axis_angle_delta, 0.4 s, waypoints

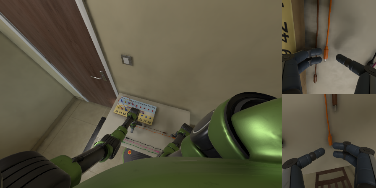R 142 -370 39, 12 -7 -99, 86 -50 14, 17, tips 0 -18 129, 12 17 130, -12 16 130. L 350 2 13, 0 -1 -100, -89 46 -1, 31, tips 0 25 130, 12 -24 131, -12 -24 131. Base. Camera 100 -17 1020, 52 -12 -84, -22 -98 0

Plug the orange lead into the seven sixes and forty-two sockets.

right position: 0.0 0.0 0.0; gripper: 1.7; thumb: 0.0 0.0 0.0; index: 0.0 0.0 0.0; middle: 0.0 0.0 0.0
left position: -0.9 0.5 -0.7; rotation: -0.90 -0.38 -0.22 0.1; gripper: 3.1; thumb: 0.0 0.0 0.0; index: 0.0 0.0 0.0; middle: 0.0 0.0 0.0
base: 0.0 0.0 0.0
